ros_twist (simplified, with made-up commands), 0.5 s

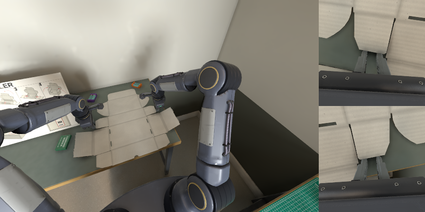R 552 -195 20, 18 -1 -98, 98 -4 18, 19. L 556 191 18, 17 1 -98, -98 -3 -17, 20. Base. Camera 47 -27 615, 64 -23 -73, -34 -94 0

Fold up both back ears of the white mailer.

right_twist: {linear: {x: 0.006, y: 0.011, z: 0.040}, angular: {x: 0.39, y: 0.31, z: 0.11}}
right_gripper: {position: 0.020}
left_twist: {linear: {x: 0.004, y: -0.011, z: 0.042}, angular: {x: -0.39, y: 0.30, z: -0.10}}
left_gripper: {position: 0.020}
cmd_vel: {linear: {x: 0.000, y: 0.000}, angular: {z: 0.000}}
